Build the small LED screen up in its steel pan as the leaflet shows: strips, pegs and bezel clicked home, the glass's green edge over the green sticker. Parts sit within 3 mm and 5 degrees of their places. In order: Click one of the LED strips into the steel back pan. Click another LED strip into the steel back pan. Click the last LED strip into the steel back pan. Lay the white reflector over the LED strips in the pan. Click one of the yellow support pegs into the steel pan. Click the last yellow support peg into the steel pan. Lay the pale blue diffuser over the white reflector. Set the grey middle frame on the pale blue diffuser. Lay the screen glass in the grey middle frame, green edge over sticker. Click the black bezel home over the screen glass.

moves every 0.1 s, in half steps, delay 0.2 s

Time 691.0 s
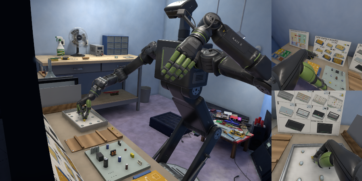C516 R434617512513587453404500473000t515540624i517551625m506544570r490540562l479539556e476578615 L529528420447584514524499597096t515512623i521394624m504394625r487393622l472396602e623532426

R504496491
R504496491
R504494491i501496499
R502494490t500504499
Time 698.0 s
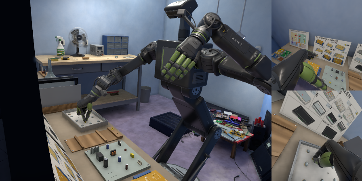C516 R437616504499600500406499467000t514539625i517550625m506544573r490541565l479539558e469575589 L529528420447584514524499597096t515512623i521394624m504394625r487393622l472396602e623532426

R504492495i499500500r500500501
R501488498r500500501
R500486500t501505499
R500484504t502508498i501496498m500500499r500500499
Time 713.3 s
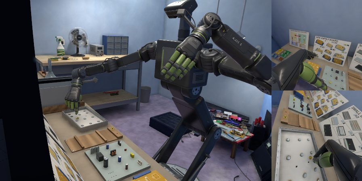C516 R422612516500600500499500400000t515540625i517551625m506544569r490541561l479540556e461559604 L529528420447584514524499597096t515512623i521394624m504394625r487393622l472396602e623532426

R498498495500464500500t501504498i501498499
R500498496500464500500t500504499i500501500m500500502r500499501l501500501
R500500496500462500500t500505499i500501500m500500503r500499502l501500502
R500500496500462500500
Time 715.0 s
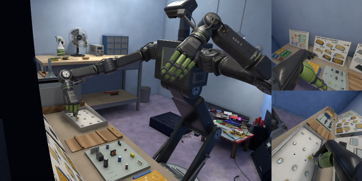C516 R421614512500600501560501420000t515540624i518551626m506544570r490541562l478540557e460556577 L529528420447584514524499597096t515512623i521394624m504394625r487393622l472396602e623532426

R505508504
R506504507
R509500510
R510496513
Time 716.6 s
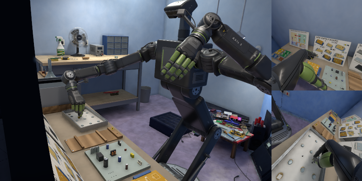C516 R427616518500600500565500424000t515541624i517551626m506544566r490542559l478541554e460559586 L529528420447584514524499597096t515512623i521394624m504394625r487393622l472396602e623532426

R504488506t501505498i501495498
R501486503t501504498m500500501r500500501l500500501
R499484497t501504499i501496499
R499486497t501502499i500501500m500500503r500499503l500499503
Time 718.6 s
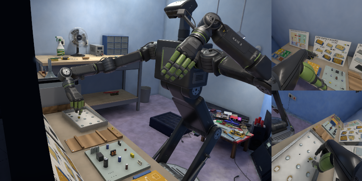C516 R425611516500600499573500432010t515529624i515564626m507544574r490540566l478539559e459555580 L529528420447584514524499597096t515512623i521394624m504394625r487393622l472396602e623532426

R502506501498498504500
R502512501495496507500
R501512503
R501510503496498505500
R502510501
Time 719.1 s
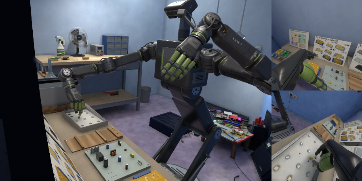C516 R425612516498600498574500433009t515530624i515564626m507544574r490540566l479539560e459555581 L529528420447584514524499597096t515512623i521394624m504394625r487393622l472396602e623532426

R502510501
R502510501
R501510503
R501508503
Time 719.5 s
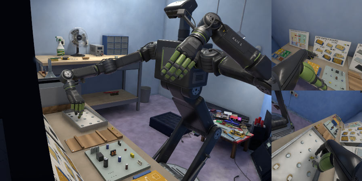C516 R424615516496600496575501433009t515530624i515564626m507544574r490540566l479539560e459557581 L529528420447584514524499597096t515512623i521394624m504394625r487393622l472396602e623532426

R501506503
R501504503
hold
hold
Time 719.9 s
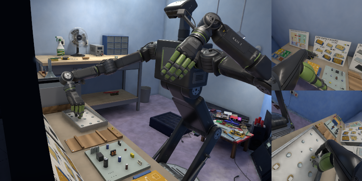C516 R424617516496600496575501433009t515530624i515564626m507544574r490540566l479539560e460558581 L529528420447584514524499597096t515512623i521394624m504394625r487393622l472396602e623532426

hold
Rt500503500i500496500
hold
Rt500503501i500495500
Rt500503501i500495500
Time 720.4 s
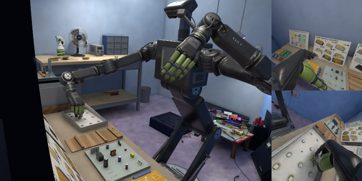C516 R424618516496600496575501433007t515531624i515563626m507544574r490540566l479539560e460558580 L529528420447584514524499597096t515512623i521394624m504394625r487393622l472396602e623532426

Rt500503500i501495500
Rt500505500i501495500
Rt500505500i501495500
Rt500505500i501495500
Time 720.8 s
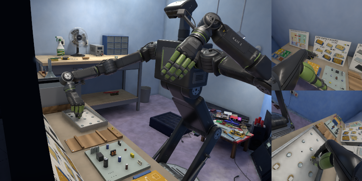C516 R424618516496600496575501433000t515535625i516557626m506544574r490540566l479539560e460558580 L529528420447584514524499597096t515512623i521394624m504394625r487393622l472396602e623532426

Rt500503499i500495498l500500499
Rt501507497i501491496m500500497r500500497l500500497
Ri501493497
Ri501496498m500500497r500500497l501500497
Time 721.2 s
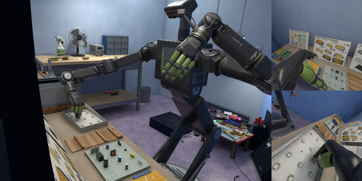C516 R424617516496600496575501433000t515535625i516553626m506544574r490540566l479539559e460558580 L529528420447584514524499597096t515512623i521394624m504394625r487393622l472396602e623532426

Ri501497498m500500497r500500497l501500498
Rm500500497r500500497l501500498
Ri500497498m500500497r500500497l500500498
R502494501
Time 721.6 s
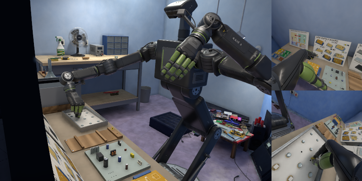C516 R424618516496600496575501433000t515534625i517551626m507544570r490540562l479539556e460558580 L529528420447584514524499597096t515512623i521394624m504394625r487393622l472396602e623532426

R501486503t502509497i500497498m500500497r500501498l500501498
R501476503
R501466503
R509460495497504501500i501498498m500501499r499501499l500501499
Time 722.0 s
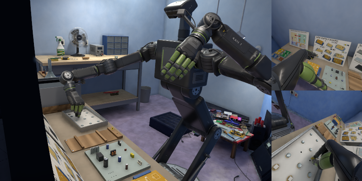C516 R424616516496600496575501433000t515534625i517551625m507544566r490540559l479540553e460557581 L529528420447584514524499597096t515512623i521394624m504394625r487393622l472396602e623532426

R522456488497510503500
R539466477497518507500e499502549
R555484466495528513500
R566496460492532514500
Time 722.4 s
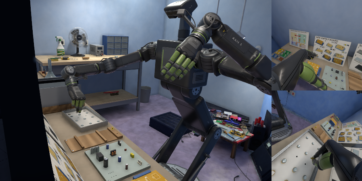C516 R427608514493600495571501430000t515534625i517551626m507545565r490541558l478541552e459556586 L529528420447584514524499597096t515512623i521394624m504394625r487393622l472396602e623532426

R569498457492532514500
R570498455492534514500
R568498454490534513500
R567498456490532513500
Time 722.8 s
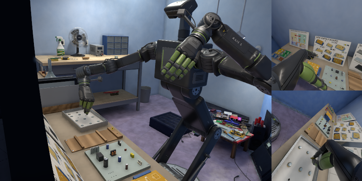C516 R441607505481598494552505415000t515534625i517551626m507545565r490541558l478541552e460559596 L529528420447584514524499597096t515512623i521394624m504394625r487393622l472396602e623532426

R569498457492532514500
R570498455492534514500
R567498456492534514500
R566498455492534514500t503510497i500498498r500501499
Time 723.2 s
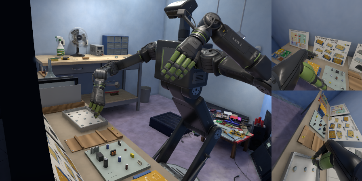C516 R455607495469595494530504405000t515534625i517551626m507545565r490541558l478541552e462563596 L529528420447584514524499597096t515512623i521394624m504394625r487393622l472396602e623532426

R566498454492534514500
R566498455492532514500
R566498455491532516500
R560506459494530515500
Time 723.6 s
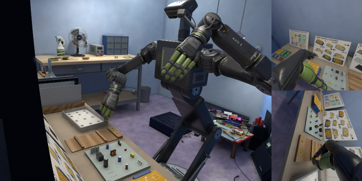C516 R469607485459591498505500400000t516534625i517551626m507545565r490542557l478541552e467572584 L530528420447584514524499597096t515512623i521394624m504394625r487393622l472396602e623532426

R548518468495526511500
R532528480497516507500e533520462
R516532493498506506500e518512488
R504524502e506508500
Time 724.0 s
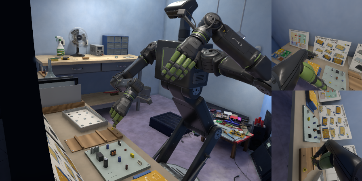C516 R481609477451587503485495401000t516534625i517552626m507545565r490542557l478541552e477580569 L530528420447584514524499597096t515512623i521394624m504394625r487393622l472396602e622532426

R500512504
hold
hold
hold
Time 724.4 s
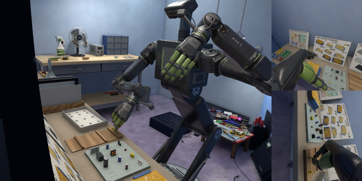C516 R482614476449586503484494401000t516534625i517552626m507545565r490542557l478541552e479582568 L529528420447584514524499597096t515512623i521394624m504394625r487393622l472396602e622533426

R501500503
R503504503
R503506503
R503504503
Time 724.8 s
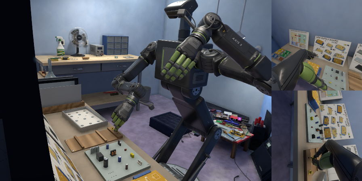C516 R482614476449586503484494401000t516534625i517552626m507545565r490542557l478541552e479582568 L530528420447584514524499597096t515512623i521394624m504394625r487393622l472396602e622533426

R504502502
Rt500510497i500498498
R501500503
R501502503
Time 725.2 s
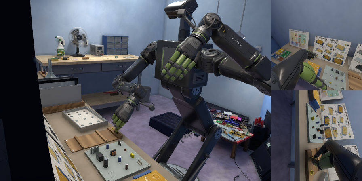C516 R483615476449586503484494401000t516534625i517552626m507545565r490542557l478541552e479583568 L530528420447584514524499597096t515512623i521394624m504394625r487393622l472396602e622533426

hold
R501500503
hold
R501498503
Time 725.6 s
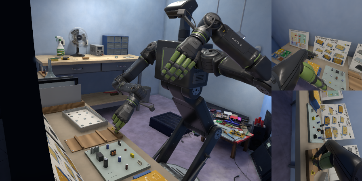C516 R483616476449586503484494401000t515534624i517552626m507545565r490542557l478541552e480583568 L530528420447584514524499597096t515512623i521394624m504394625r487393622l472396602e622533426

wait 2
R504498502500500506500
R506500500500500515500
R508502501502502522500
R507502503504502523500
R506500502502500520500
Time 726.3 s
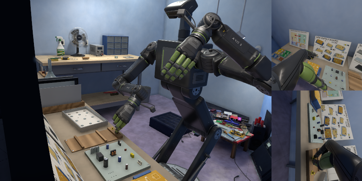C516 R483616476445584503484494401000t515534624i517552626m507545565r490542557l478541552e480583568 L529528420447584514524499597096t515512623i521394624m504394625r487393622l472396602e622533426

R506500502501500520500
R506502502501500520500
R506502502501500518500
R504500502502500512500
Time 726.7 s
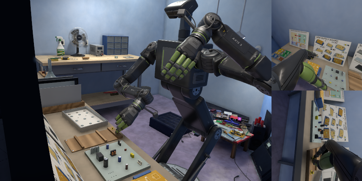C516 R484616476432574505485493401000t515535624i517552626m507545565r490542557l478541552e483584565 L530528420447584514524499597096t515512623i521394624m504394625r487393622l472396602e622533426

hold
hold
Rt502507498i500499499
Rt501503499
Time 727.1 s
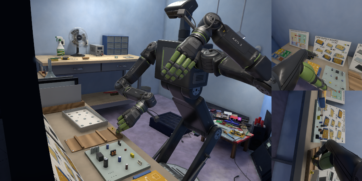C516 R485617476426567506486492401000t515535624i517552626m507545565r490542557l478541552e484585563 L530528420447584514524499597096t515512623i521394624m504394625r487393622l472396602e622533426

Rt500499500i500501500
Rt500497500i500503501
Rt500496499i499506501
Rt500489499i498520500m500499504r500499504l500498502
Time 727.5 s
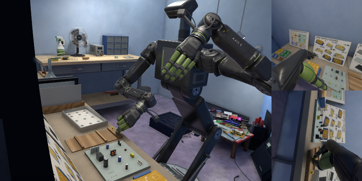C516 R485617476426567506486493401000t515533625i517551625m507545565r490542557l478541552e484585563 L529528420447584514524499597096t515512623i521394624m504394625r487393622l472396602e622533426

Rt500492500i498518500m500499507l501498503
Rt500498500i499509498m500499507l500499506
Rt500504500m500500505r500500502l500500504
Rt500504500i500497499r500500502l500500503
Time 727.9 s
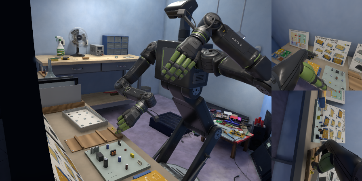C516 R485617476426567506486493401016t515524624i515566626m507544569r490541560l478540554e484585563 L530528420447584514524499597096t515512623i521394624m504394625r487393622l472396602e622533426

Rr500500502
Ri500499500r500500502l501500501
Rr500500502l501500501
Rr500500502
hold
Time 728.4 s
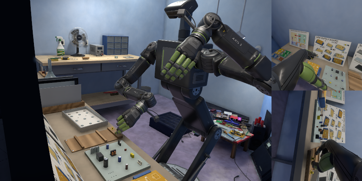C516 R485617476426567506486493401013t515527624i515566625m507544573r490541564l479539559e484585563 L530528420447584514524499597096t515512623i521394624m504394625r487393622l472396602e622533426

Rt500504500i500496500m500500501r500499501
R503490503t500504499m499500500r500499500
R504480506t500503500i500497500m500500501r500499501
R504468506499500497500t500503499i500497499m499500500r500499500
R505464504498504495500t500500501i500500501r500500501
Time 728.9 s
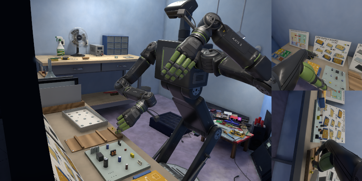C516 R485616476426567506486493401008t515531624i515563625m506544574r490540565l479539559e484585563 L529528420447584514524499597096t515512623i521394624m504394625r487393622l472396602e622533426

R501474503493512484500t500502499i501497499m500500499r500500499e499494491
R499488502490518477500t500505499i501493498m500500497r500500497l500500498
R495494502488520471500t500499500i500501500m500500501r500501500l500500501
R495496502488522471500r500500501l500500501
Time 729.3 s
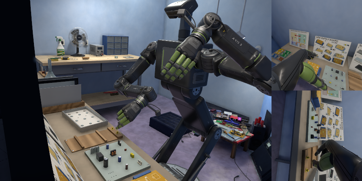C516 R486610477432573507479491403005t515533624i516561625m506544573r490540566l479539559e483584562 L530528420447584514524499597096t515512623i521394624m504394625r487393622l472396602e622533426

R494494504488522471500m500500502
R496494505488522471500
R494494504488522471500
R494496504488520471500
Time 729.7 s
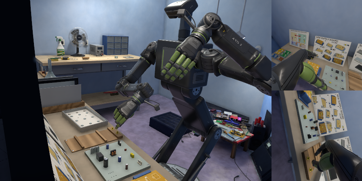C516 R485610477452587510462489408007t515531624i516562625m506543574r490540566l479539560e486586563 L529528420447584514524499597096t515512623i521394624m504394625r487393622l472396602e622532426

R494496504488520471500
R494496504488522471500
R494496504488522471500
R494496504488522471500
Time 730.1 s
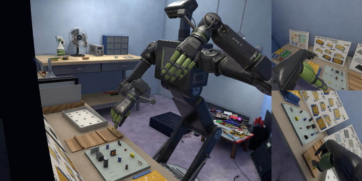C516 R485610477473596508445492417007t515531624i516562625m506543574r490540566l479539560e488588564 L529528420447584514524499597096t515512623i521394624m504394625r487393622l472396602e622532426

R496496505488520471500
R496496505489520474500
R498498504493512484500
R498498504
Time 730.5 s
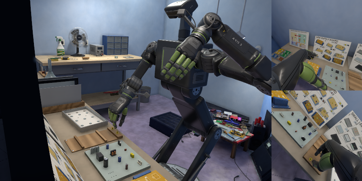C516 R484610478496600502432499427007t515531624i516562625m506543574r490540566l479539560e491590565 L530528420447584514524499597096t515512623i521394624m504394625r487393622l472396602e622532426

hold
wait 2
Rt500495501i500506501m500500503
Rt499484503i500515503m499505522
Rt500469502i503528502m498528544
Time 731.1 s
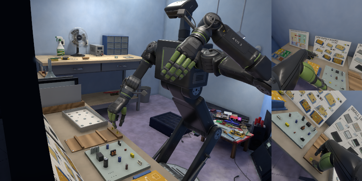C516 R484610478500600500429501429007t515531624i516562625m506543574r490540566l479539560e492591566 L530528420447584514524499597096t515512623i521394624m504394625r487393622l472396602e622532426

Rt500466498i507534498m499552544
Rt501476497i505519498m501551526
Rt500485497i505515497m502532507
Rm502515500
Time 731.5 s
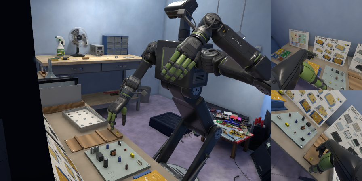C516 R484610478500600500429500429062t515503627i519591628m504569618r490540566l479539560e492591566 L530528420447584514524499597096t515512623i521394624m504394625r487393622l472396602e622532426

Rm501509500
hold
Rt500505501i500498501m500498500
Rt500516501i500485501m500489500
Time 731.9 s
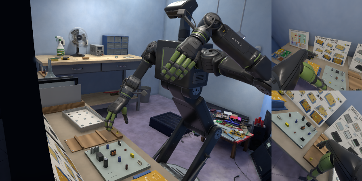C516 R484610478500600500429500429096t515488623i523605624m507604625r490540566l479539560e492591566 L530528420447584514524499597096t515512623i521394624m504394625r487393622l472396602e622532426

R500498504499500502500t500516501i500486501m500489500
R500500504t500512500i500489500m500488500
R500504504t500512500i500491500m500488500
R499504502t500514500i500489500m500488500e496496500
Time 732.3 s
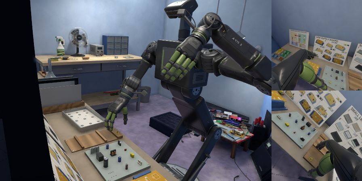C516 R484610478500600500429500429078t515502625i523592626m507596625r490540566l479539560e492591566 L529528420447584514524499597096t515512623i521394624m504394625r487393622l472396602e622532426

Rt500514500i500490500m500488500
Rt500511500i500490500m500488500
Rt500509500i500488500m500488500
Rt500509500i500487500m500487500
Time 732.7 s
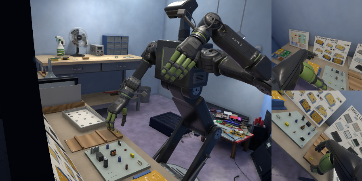C516 R484611478499600500429500429049t515517624i523581626m506582626r490540566l479539560e491591566 L529528420447584514524499597096t515512623i521394624m504394625r487393622l472396602e622532426

Rt500503500i500494500m500494500
Rt501504499i500496499m500497499r500500499l500500499
Rt500504500i500495500m500495500r500501500l501500500
Rt500503499i500496499m500497499l500500499
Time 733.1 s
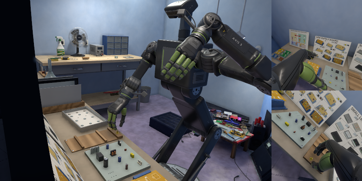C516 R484611478499600500429500429025t515527625i523567626m506567626r490540566l479539560e491591566 L530528420447584514524499597096t515512623i521394624m504394625r487393622l472396602e622532426

R501498503t499500500i500498500m500498500r500500501l500500501
Rt500502500i500498500m500499500l500499500
Rt500500501i500499500l500500501
Rt500502500r500500499l500500499
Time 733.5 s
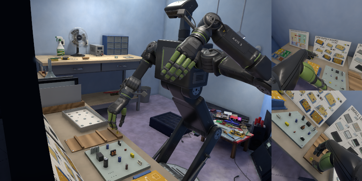C516 R484611478499600500429500429019t515530624i523563625m506564625r490540566l479539560e491591566 L530528420447584514524499597096t515512623i521394624m504394625r487393622l472396602e622532426

R501500503t500501500r500500499l500501500
R501510503i500501500r499500500
R500522504r500500501l501500500
R500524504
R501518503
